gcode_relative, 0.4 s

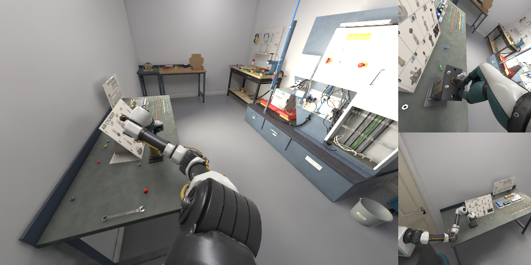R 434 -626 1038, 0 -3 -100, 17 -99 3, 1, tips 13 35 125, 17 57 126, 7 44 69, -10 42 61, -21 41 56. Base. Head -74 35. Camera 22 -91 1510, 21 -79 -58, -96 -27 1

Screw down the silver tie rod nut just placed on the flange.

G91 G1 X0.0 Y0.0 Z0.0 A0.0 B0.0 C0.0 S8.2
M100 (thumb) -2.6 -17.3 2.8
M100 (index) -3.3 17.6 4.2
